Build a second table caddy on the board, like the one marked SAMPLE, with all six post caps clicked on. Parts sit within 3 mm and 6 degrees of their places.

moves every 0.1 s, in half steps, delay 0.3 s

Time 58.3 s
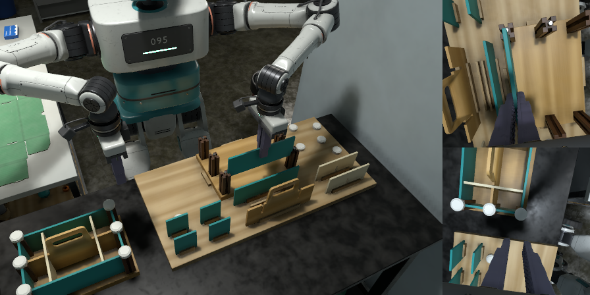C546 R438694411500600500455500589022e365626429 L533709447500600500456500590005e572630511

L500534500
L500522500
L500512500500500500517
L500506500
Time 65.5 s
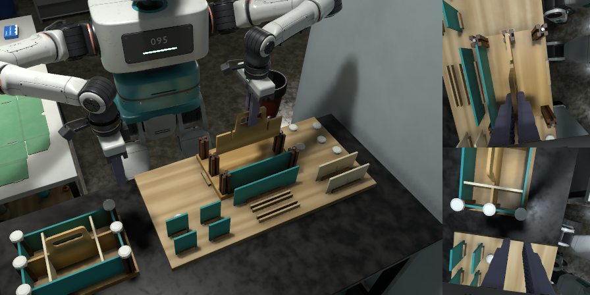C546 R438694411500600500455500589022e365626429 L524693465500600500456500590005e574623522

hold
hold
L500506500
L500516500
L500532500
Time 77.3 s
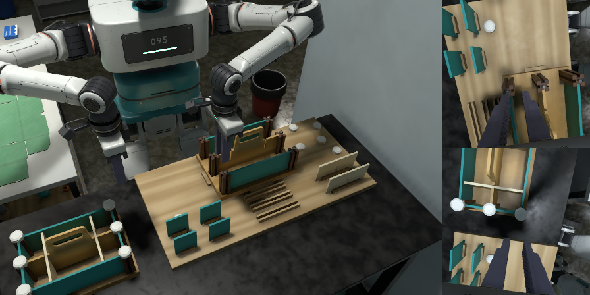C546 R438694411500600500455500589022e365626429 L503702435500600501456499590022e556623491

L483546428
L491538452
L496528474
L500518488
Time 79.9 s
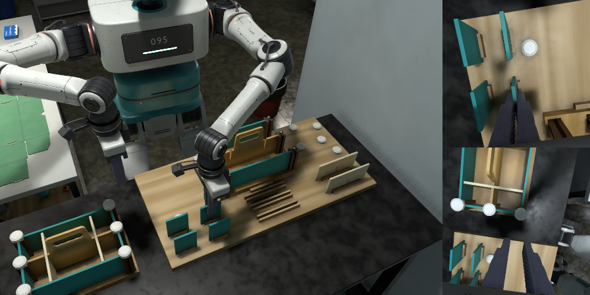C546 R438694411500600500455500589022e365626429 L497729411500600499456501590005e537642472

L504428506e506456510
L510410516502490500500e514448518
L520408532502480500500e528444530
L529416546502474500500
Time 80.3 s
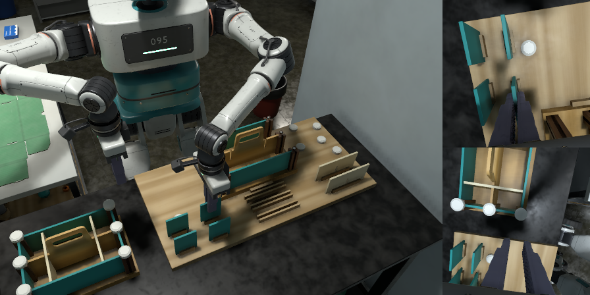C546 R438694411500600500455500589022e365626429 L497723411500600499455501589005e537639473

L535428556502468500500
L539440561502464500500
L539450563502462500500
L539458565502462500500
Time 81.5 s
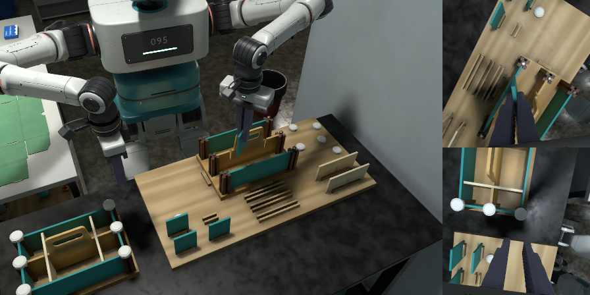C546 R438694411500600500455500589022e365627429 L518686444500600499408500540005e563615505

L539496561502464500500
L539498563502464500500
L539502563500464500500
L541510563502464500500
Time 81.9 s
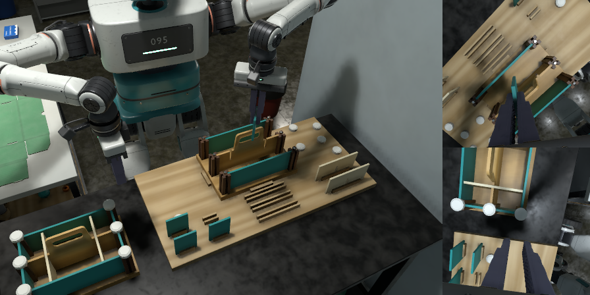C546 R438694411500600500455500589022e365626429 L527683458500600500401500513005e570616520

L541518561502464500500e517532568
L539528561502464498500
L537542561502464498500
L531554550502470500500
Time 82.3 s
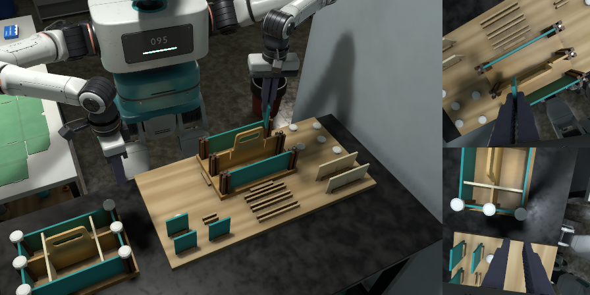C546 R438694411500600500455500589022e365626429 L536684472499600499401499485005e576622536

L522560534500480500500
L512552520500490498500
L506534508500496498500
L502520502
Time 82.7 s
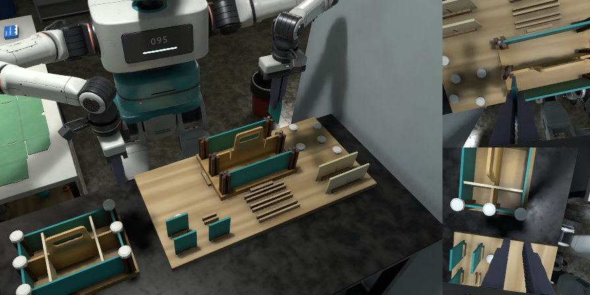C546 R438694411500600500455500589022e365626429 L544693484499600500408499460005e579633551

L500512500
hold
L500502500
hold
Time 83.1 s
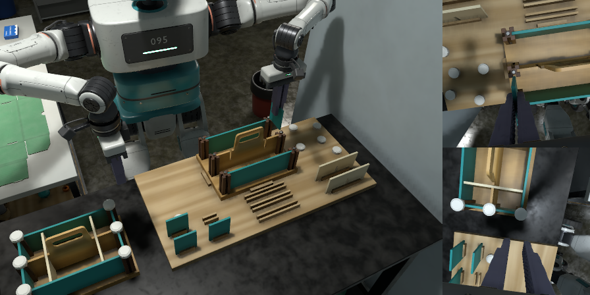C546 R438694411500600500455500589022e365626429 L546701487500600500411500455005e580638554

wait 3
L500502498
L500506498
L500510500
L500510500
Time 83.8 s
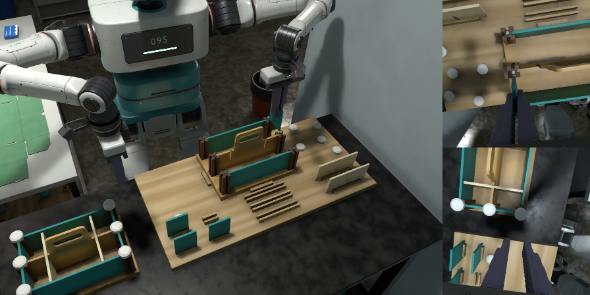C546 R438694411500600500455500589022e365626429 L546702487500600500411500455005e580638554

L500510500
L500508500
hold
L500502500
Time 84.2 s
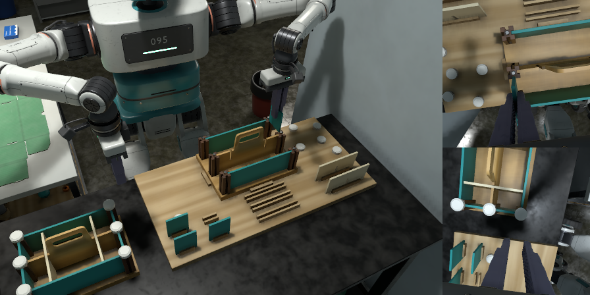C546 R438694411500600500455500589022e365626429 L546704487500600500411500455005e580639554

hold
hold
L500506500
L500516500
L500532500
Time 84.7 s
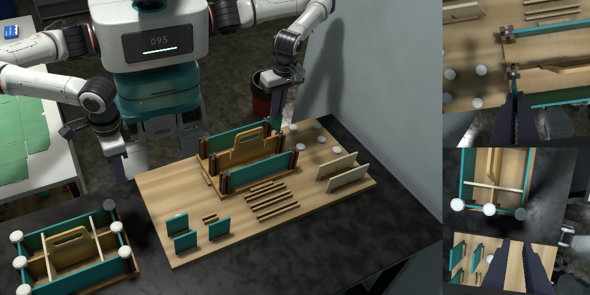C546 R438694411500600500455500589022e365626429 L546705487500600500411500455005e580639554

L500546500
L500552500e502520496
L500550500
L500542500
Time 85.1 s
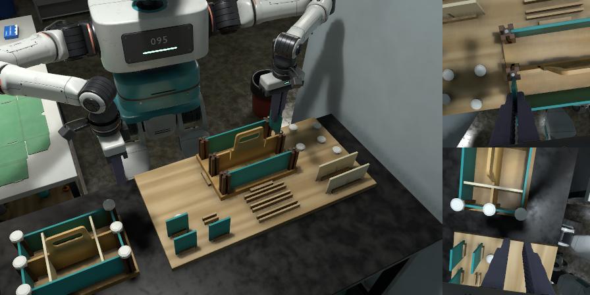C546 R438694411500600500455500589022e365626429 L546709487500600500411500455005e580640554

L500532500
L500522500
L500514500500500500517
L500506500
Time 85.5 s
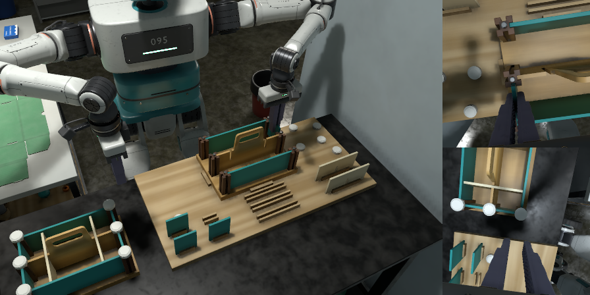C546 R438694411500600500455500589022e365626429 L546720487500600500411500455005e580643553

hold
hold
hold
hold
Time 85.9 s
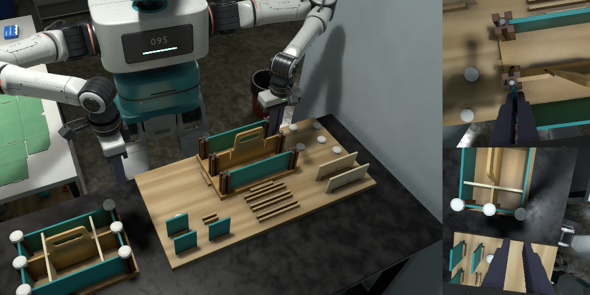C546 R438694411500600500455500589022e365626429 L546724487500600500411500455005e581644552

L500498500
L500486500
L500468500
L500442500
L498420498
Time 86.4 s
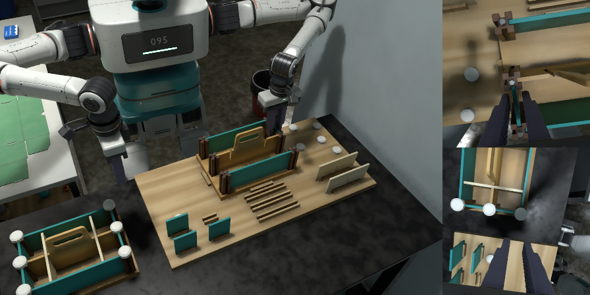C546 R438694411500600500455500589022e365626429 L546723487500600500411500455022e581644553

L492412486500506500500
L486414470500514500500
L479434452502524500500
L471458438502532500500
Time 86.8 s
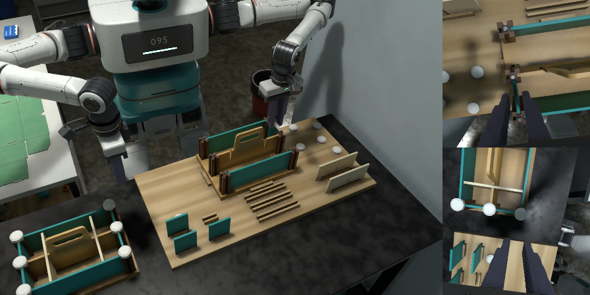C546 R438694411500600500455500589022e365626429 L546711487500600500411500455022e580642554

L467478428500536500500
L467488428500536500500
L465496430500536502500
L467502430500536502500
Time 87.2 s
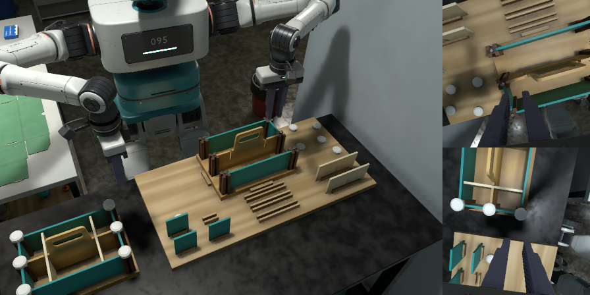C546 R438694411500600500455500589022e365626429 L541697477500600500404500471022e580633541

L467508428498536500500
L467510428498536500500e473488428
L467514430498536500500e469490430
L467516430498536500500
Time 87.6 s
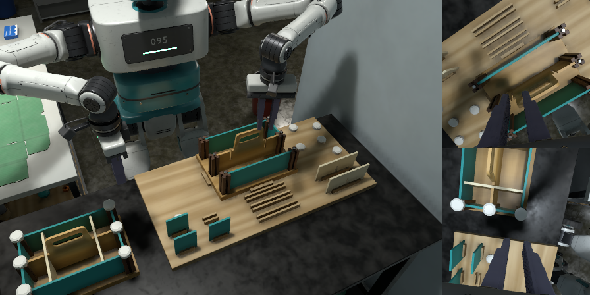C546 R438694411500600500455500589022e365626429 L534695461500600501400500499022e576627523

L467518430498536500500
L467518428498534500500
L467520428498534500500
L467522430498536500500
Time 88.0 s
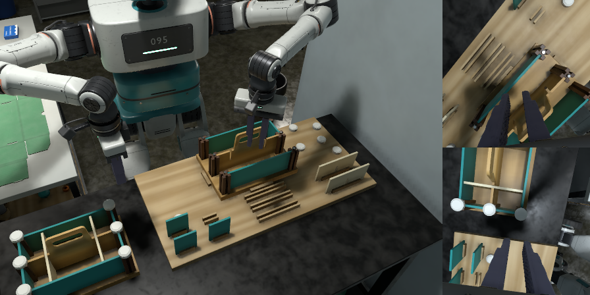C546 R438694411500600500455500589022e365626429 L526698445500600501404500527022e568625507

L469524430498536500500
L469526428498536500500
L467526428498536500500
L467528430498536500500
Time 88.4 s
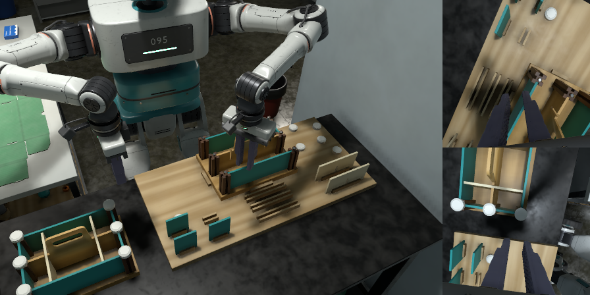C546 R438694411500600500455500589022e365626429 L518703430500600501414500552022e559628492

L467530430498536500500
L469530430498534500500
L473528436498530500500
L477526448498526500500
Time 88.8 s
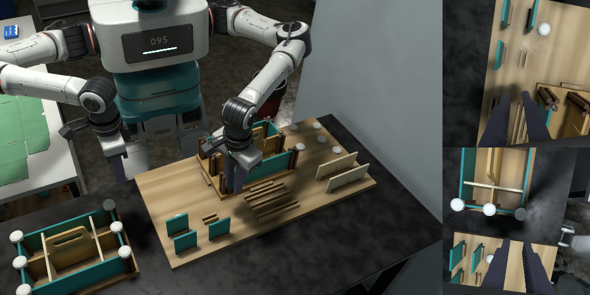C546 R438694411500600500455500589022e365626429 L511709414500600501432499573022e547634479

L484520464498518500500
L492514478498510500500
L498508488
L500506496
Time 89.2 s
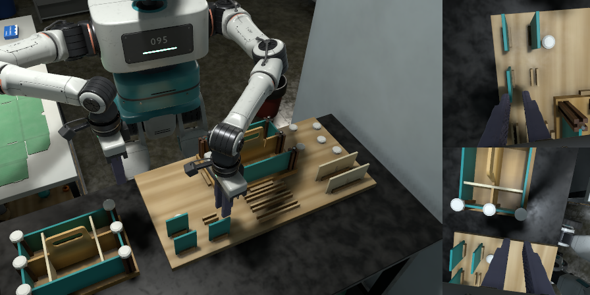C546 R438694411500600500455500589022e365626429 L504715400500600501451499587022e531641470

hold
hold
hold
L502516500
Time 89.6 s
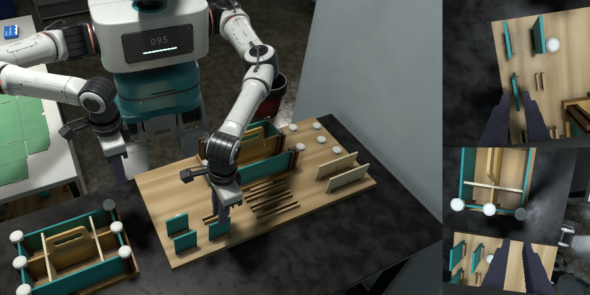C546 R438694411500600500455500589022e365626429 L503717397500600501455499589022e527644468

L502532500
L500542500
L498544498498500500500
L500534500
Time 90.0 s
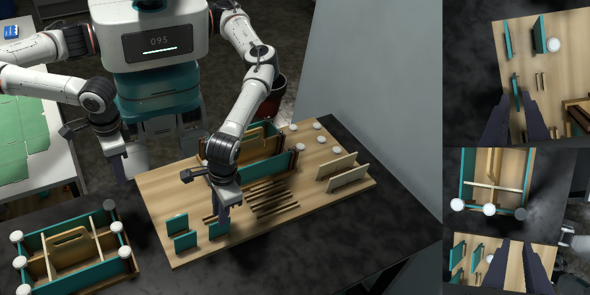C546 R438694411500600500455500589022e365626429 L503719397500600500455500589022e528644468

L502520500
L500510500
hold
hold
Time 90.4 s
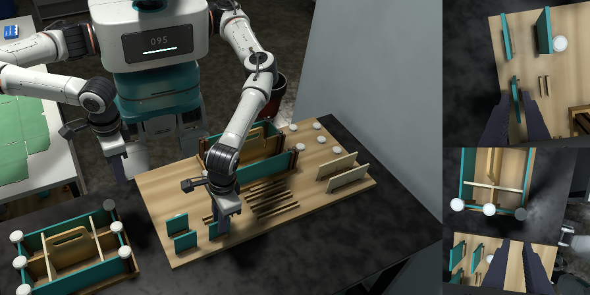C546 R438694411500600500455500589022e365626429 L503727397500600500455500589022e528649468

L500498500500500500478
hold
hold
hold
hold
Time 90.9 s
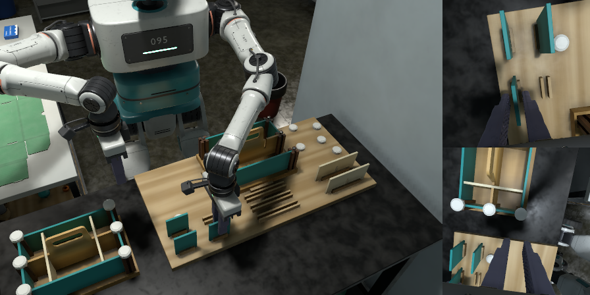C546 R438694411500600500455500589022e365626429 L503729397500600500455500589022e528649468

hold
L500498500
L500486500
L502470502
L512450514500492500500
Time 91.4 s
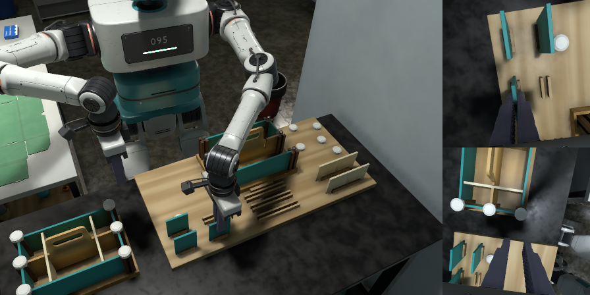C546 R438694411500600500455500589022e365626429 L503728397500600500455500589005e528649468

L522438530502482500500
R510506498 L531440544502472500500
R524516492 L537450557502466500500e565450541
R544528487 L541458559500464500500e567456547
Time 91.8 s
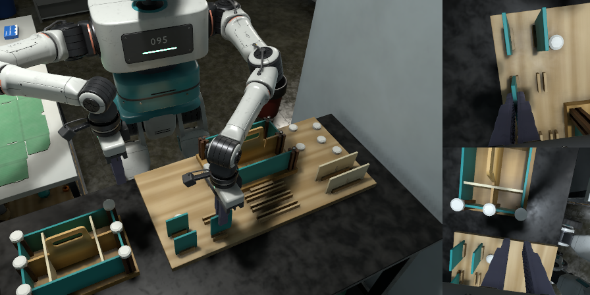C546 R438694411500600500455500589022e365626429 L505720399500600499451501587005e530645469

R562538481 L541464559502464502500e561468547
R574546477 L541470559502464502500
R578550477 L541474561502462500500
R580550477 L541474561502462500500
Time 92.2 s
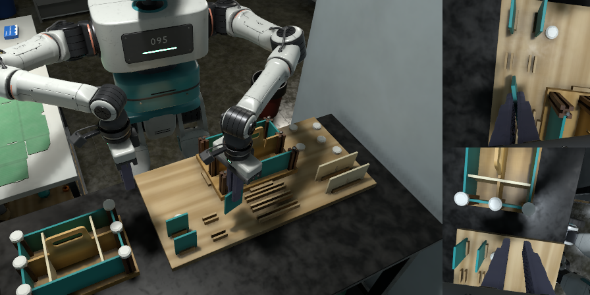C546 R445699409500600500455500589022e370627427 L513709411501600499431501572005e545635478

R580550477 L541476559502464500500
R570544479 L541478557502464500500
R556536481 L541480557502464500500
R540524487 L539482559502464500500
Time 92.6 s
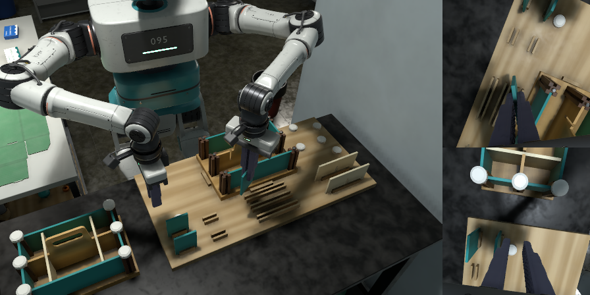C546 R462709403500600501455499589022e388632423 L523703424500600499413501550005e557630489

R524514492 L539484561502464500500
R512508496 L539484559502464500500
L539486559502466500500
R500502500 L541488559502466500500e525496564
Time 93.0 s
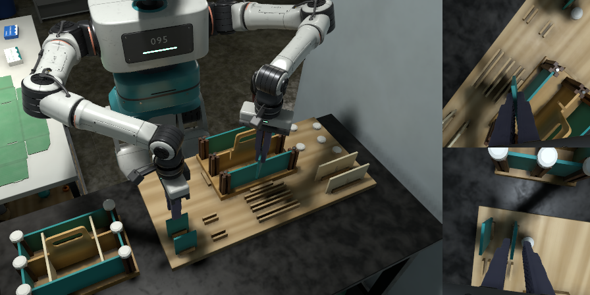C546 R473717400500600501455499589022e402638422 L532699437500600499403501524005e566627502

L541490559500464500500
L541494557500464500500
R500500500 L541498557502464500500
L539502557502464500500
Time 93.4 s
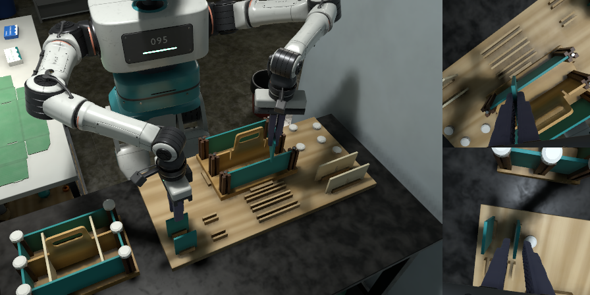C546 R474718400500600500455500589022e404639423 L541696450500600499400500497005e573626516

L537506555502466500500
L533516548502472500500
L527524538502476500500
L516524522500486500500
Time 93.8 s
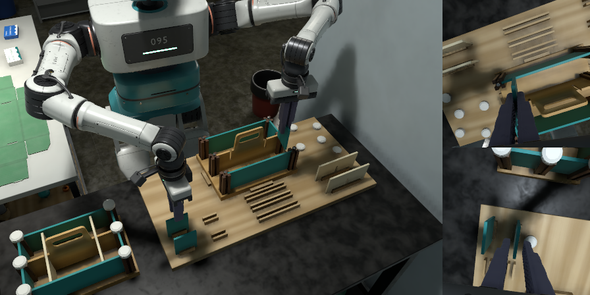C546 R474717400500600500455500589022e403639422 L550696462500600499405500469005e578630530

L506520510500494500500
L502514504
L502510500
hold
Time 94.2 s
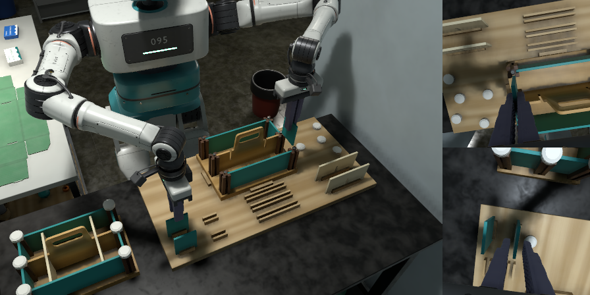C546 R474717400500600500455500589022e403639422 L555701469500600500410500456005e580634540

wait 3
L500502500
L500506500
L498510502
L498510500
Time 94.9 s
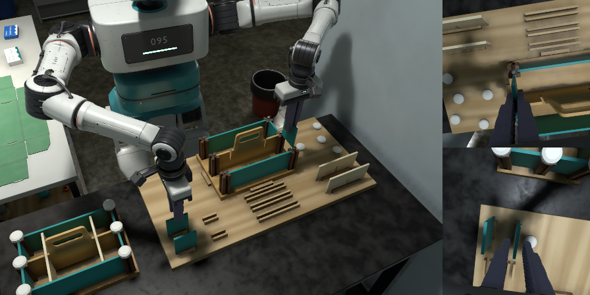C546 R474717400500600500455500589022e403639422 L555702469500600500411500455005e580635540

L500510500
L500508500
hold
hold
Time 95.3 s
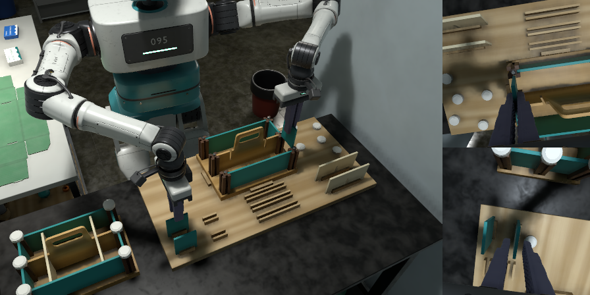C546 R474717400500600500455500589022e403639423 L555704469500600500410500455005e580636540

hold
R498506500 L500508500
R498512500 L500518500e500498500
R500524500 L502532500
R500530500 L500544500
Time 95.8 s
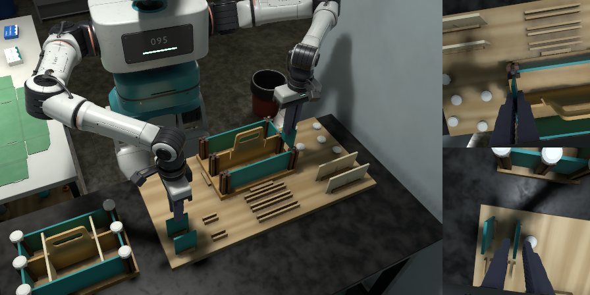C546 R474717400500600500455500589022e403639423 L555705469500600500410500455005e580636540

R500532500 L500552500
R500530500 L500552500
R500524500 L500544500
R500518500 L500532500
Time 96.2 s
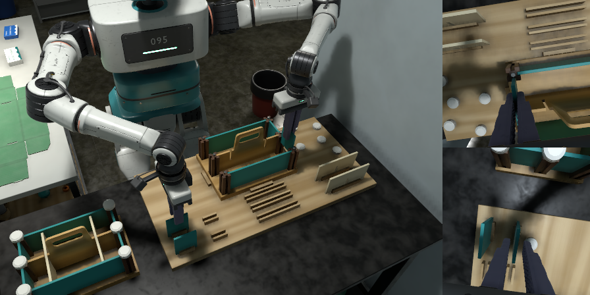C546 R474722400500600500455500589022e404641422 L555712470500600500410500455005e580637540

R500512500 L500522500
R500508500 L500514500
hold
hold
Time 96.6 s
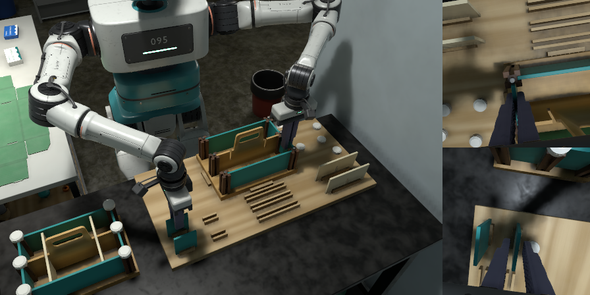C546 R474728400500600500455500589022e404644422 L555722469500600500411500455005e581640539

R500500500500500500478 L500500500500500498517
hold
hold
hold
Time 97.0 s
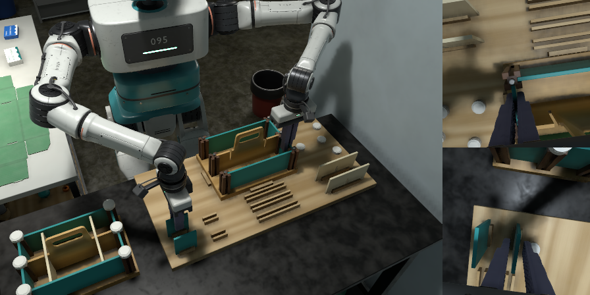C546 R474729400500600500455500589022e404644422 L555723470500600500411500455005e581640538

R500496500 L500498500
R500486500 L500486500
R502472500500502500500 L502470498
R506458510500510500500 L510448496500492500500
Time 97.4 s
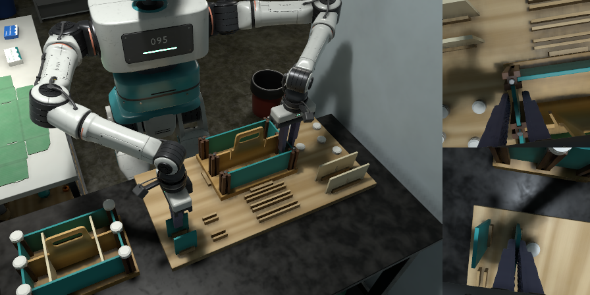C546 R474729400500600500455500589005e404644422 L555723470501600500411501455022e581640538

R510450520500520500500 L520434494500484502500e498480512
R516450526500528500500 L532440490500476502500
R522456532500532502500 L540456489500468500500
R524464536500534502500e518468510 L542472487502464498500
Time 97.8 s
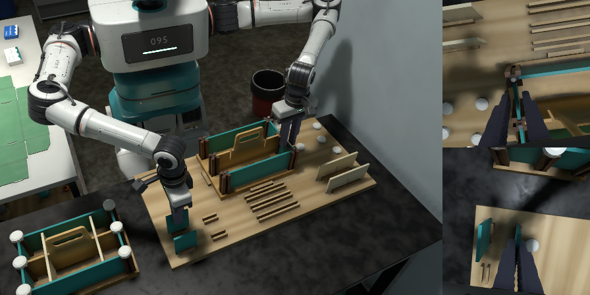C546 R475723401500600500458500591005e404641422 L556717469501600500412501453022e581639539

R522466536500536500500 L544484487502464500500
R522470534502536500500 L544492485500464500500
R522472534502536500500 L544496485500464498500
R524474534500536500500 L544500487500466498500
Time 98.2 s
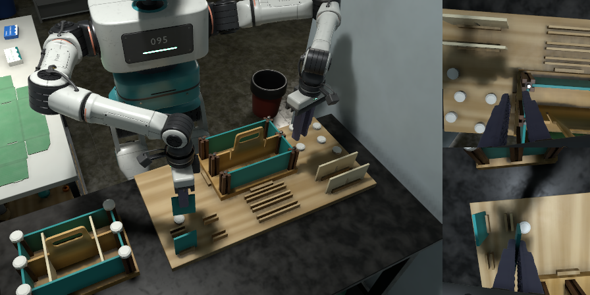C546 R479713407500600500480500598005e407635424 L564706467500600500424500435022e580636540

R522474536500536500500 L544504487500466500500
R522476536500536500500 L544508485500464500500
R522478534500536500500 L542508485500464498500
R522480534500536500500 L542510485498464498500e498494488
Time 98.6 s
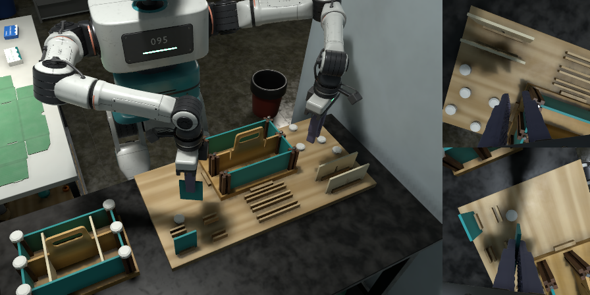C546 R484707415500600500508500600005e410630426 L573705463500600500445500417022e580636538

R522480534500536500500 L544512487498464498500
R522482534500536500500 L544514487500466500500
R522482534500536498500 L544516487500466500500
R522486536502536498500 L544516485500464498500
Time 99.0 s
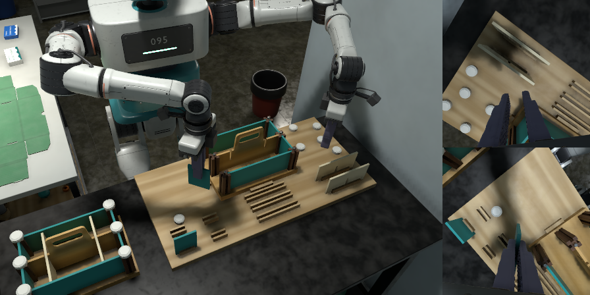C546 R489702423500600500536500593005e414626428 L583707460500600500470500405022e580635535

R524488536502536500500 L544516485500464498500
R524490534500536500500 L544518487500464498500
R522492534500534500500 L544520487498464500500
R522496534500534500500 L544520485498466500500
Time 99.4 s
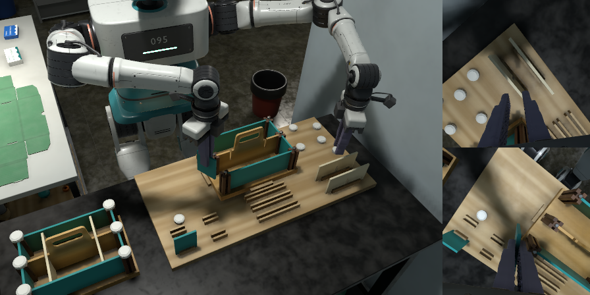C546 R494698430500600500560500580005e419622431 L593710457500600500497500400022e579636530

R522502532500534500500 L542520485500466498500
R518514528500530500500 L538520487500470498500
R514520522500524500500 L532516490500474498500
R508522516500514500500 L522510492500482498500
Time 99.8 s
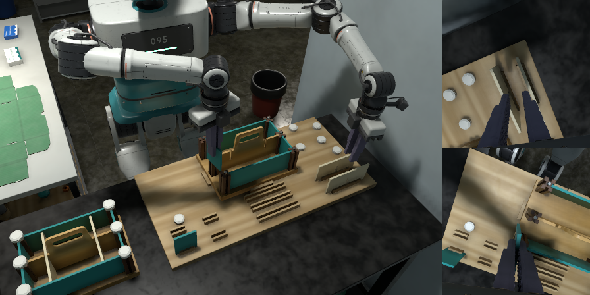C546 R499696438500600500579500561005e424620435 L603715453499600500524500403022e578638524

R504522508500506498500 L512508494500490500500
R502516502 L506506498
R500508498 L502504500
R500502500500500500500
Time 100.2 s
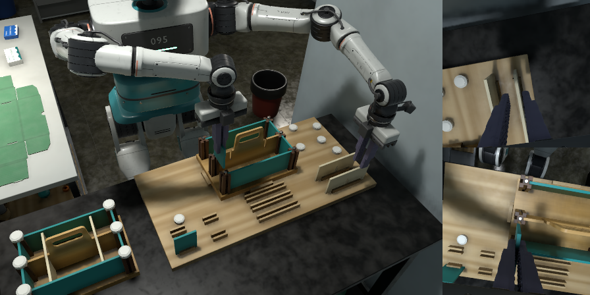C546 R502700443500600500589500546005e428620437 L609718451500600500543500410022e577640518

R500500500 L500502500
hold
hold
hold
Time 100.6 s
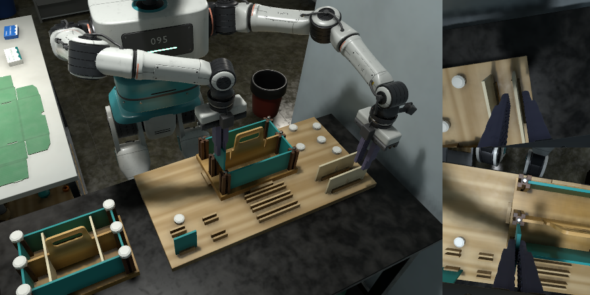C546 R502702443500600500589500545005e428621436 L610719451500600500544500410022e577641517

R500502500
R500504498
R500508500
R500510500
R500512500
